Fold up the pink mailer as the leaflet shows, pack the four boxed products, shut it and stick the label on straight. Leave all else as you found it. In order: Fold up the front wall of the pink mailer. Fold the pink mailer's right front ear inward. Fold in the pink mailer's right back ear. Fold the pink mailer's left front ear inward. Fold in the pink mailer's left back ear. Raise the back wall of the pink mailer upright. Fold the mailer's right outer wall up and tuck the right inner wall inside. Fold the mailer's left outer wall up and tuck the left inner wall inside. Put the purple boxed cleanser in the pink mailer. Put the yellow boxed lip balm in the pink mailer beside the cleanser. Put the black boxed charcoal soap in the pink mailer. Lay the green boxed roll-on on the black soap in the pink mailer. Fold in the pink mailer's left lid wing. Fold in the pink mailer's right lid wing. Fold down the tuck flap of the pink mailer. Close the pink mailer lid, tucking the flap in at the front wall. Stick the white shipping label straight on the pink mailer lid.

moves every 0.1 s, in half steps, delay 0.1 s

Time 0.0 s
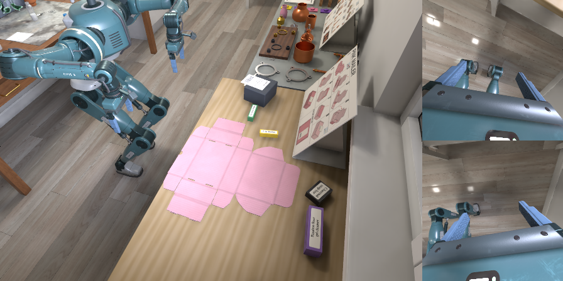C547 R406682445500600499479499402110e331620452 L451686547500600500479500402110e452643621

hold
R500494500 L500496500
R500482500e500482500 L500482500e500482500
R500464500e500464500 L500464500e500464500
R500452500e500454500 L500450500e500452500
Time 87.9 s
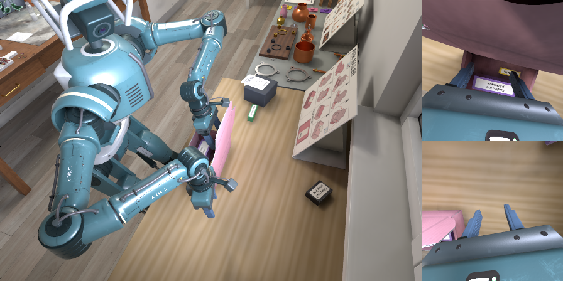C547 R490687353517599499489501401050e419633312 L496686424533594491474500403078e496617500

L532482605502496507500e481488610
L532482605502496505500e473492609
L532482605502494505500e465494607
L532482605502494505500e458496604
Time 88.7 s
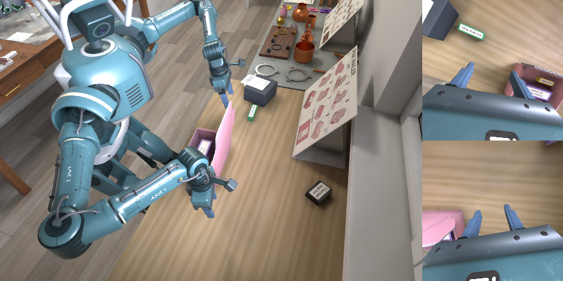C547 R490687353517599499489501401050e419633312 L509678469526597494482499402078e482614545

L532480605502496505500
L534480606502494505500
L532480603502494505500
L534480606502494505500e452504538
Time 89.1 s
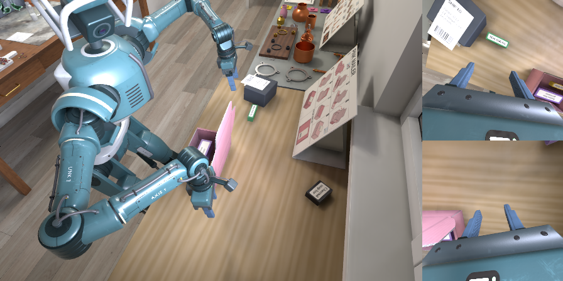C547 R490687353517599499489501401050e419633312 L516674491522597496485499401078e469617560

L532482605502494507500
L530484598502496505500
L520490563503498503500
hold
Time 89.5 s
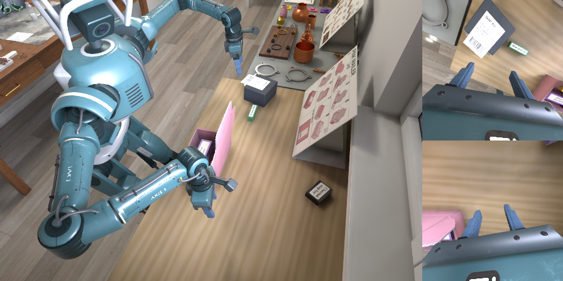C547 R490687353517599499489501401050e419633312 L522670513518598497488499401078e459618567

hold
hold
L500500500 B500500499
B499501495
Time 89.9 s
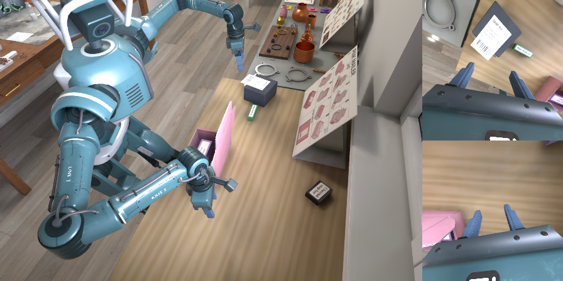C547 R490687353517599499489500401050e419633312 L523669515517598498489500401078e459619568

B499503486
B498506475
B498509464
B497511454
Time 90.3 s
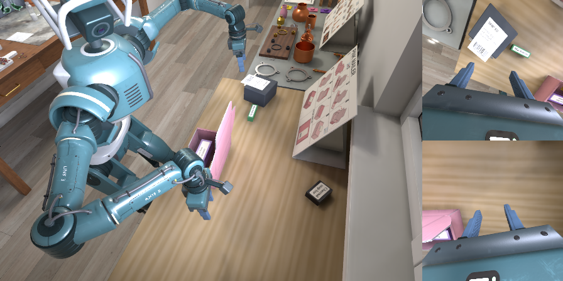C547 R486687351517599498485500401050e413633312 L526669512517598498485500401078e463619567

B496512446
B496514438
B496516431
B496517426
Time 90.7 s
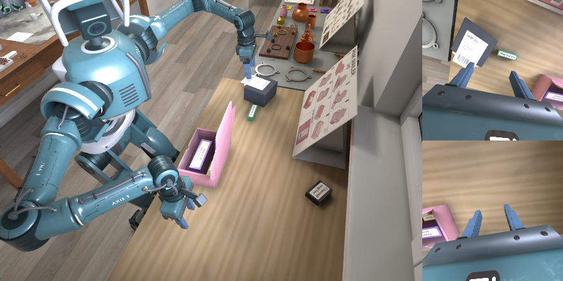C547 R470687344516599495470501405050e392633317 L533669497517598495470500405078e480619561

B495518422
B495519418
B495519417
B496519418
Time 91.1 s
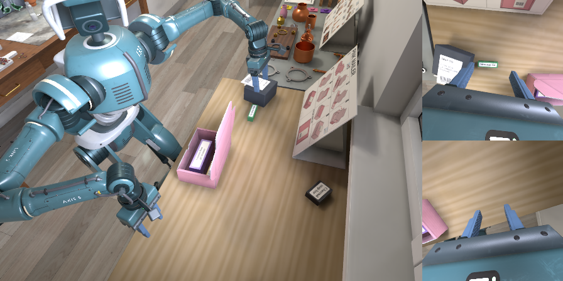C547 R444687339515599492449501414050e362633330 L541669474515598491449500414078e503619548

B496519419
B495518422
B495517427
B496515432
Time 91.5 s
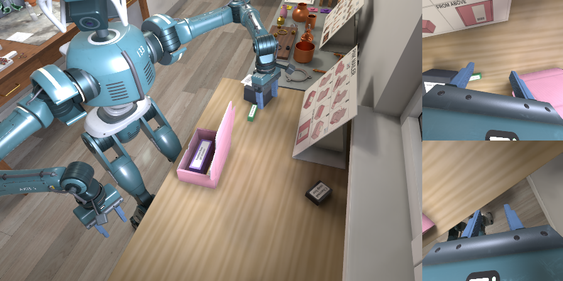C547 R417687340513599489430501428050e335633350 L543669448512598488430500428078e523619528

B497514439
B497512447
B497510456
B497508465
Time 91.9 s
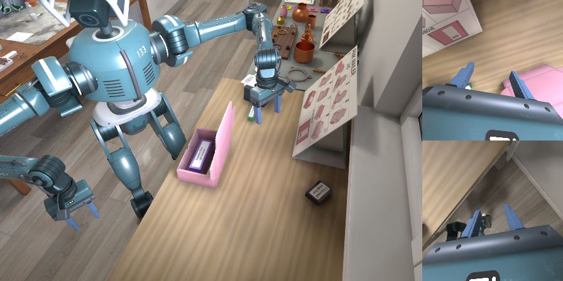C547 R396687344510599486419501442050e318633370 L540669428510598486419500442078e535619511

B498506475
B499503486
hold
L500500500
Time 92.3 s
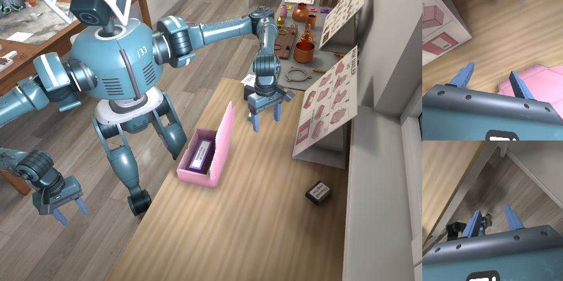C547 R388687348509599486414501449050e312633379 L537669420509598485414500449078e540619503

hold
hold
hold
L527520474495498496530
